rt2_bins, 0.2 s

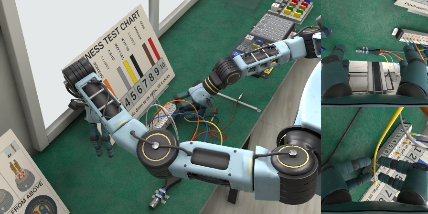R 501 -94 40, 47 50 -73, 40 62 68, 11, tips 19 -14 109, 19 14 109, -19 14 109, -19 -14 110. L 560 182 172, -30 -14 -94, 21 -97 8, 112, tips 19 66 131, 19 -66 131, -19 -66 131, -19 66 131. Base. Camera 16 854 1121, 36 -61 -70, -85 -52 1

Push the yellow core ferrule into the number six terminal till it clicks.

0 128 128 128 128 128 128 245 128 132 128 128 124 128 128 124 128 128 133 128 128 128 128 128 128 128 0 128 128 128 128 128 128 128 128 128 128 128 128 128 128 128
